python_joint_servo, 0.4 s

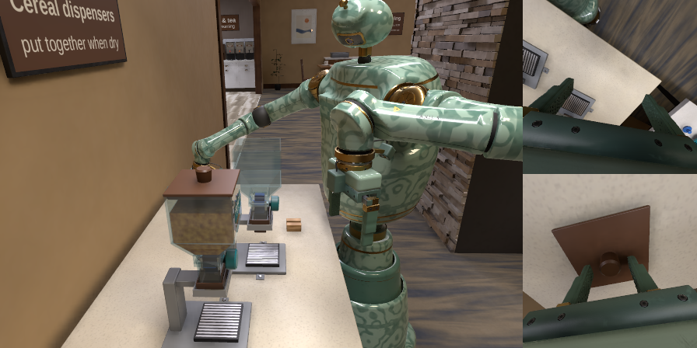R joints 57 50 -68 72 82 -76 63, 547 -409 778, 19 -6 -98, 32 95 0, 56. L joints 33 93 -20 131 134 -114 78, 324 390 1038, 0 0 -100, 0 100 0, 110. Torso joints 329. Base. Camera 647 899 1375, -26 -89 -37, -96 29 -3
right.servo_j([0.997, 0.878, -1.186, 1.265, 1.436, -1.321, 1.105])
right.gripper.move(0.056)
left.servo_j([0.583, 1.628, -0.340, 2.292, 2.345, -1.991, 1.360])
left.gripper.move(0.110)
torso.move(0.329)
base.move(0.000, 0.000, 0.000)

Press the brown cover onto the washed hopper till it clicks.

right.servo_j([0.984, 0.862, -1.186, 1.238, 1.420, -1.295, 1.088])
left.servo_j([0.583, 1.626, -0.339, 2.291, 2.346, -1.995, 1.362])
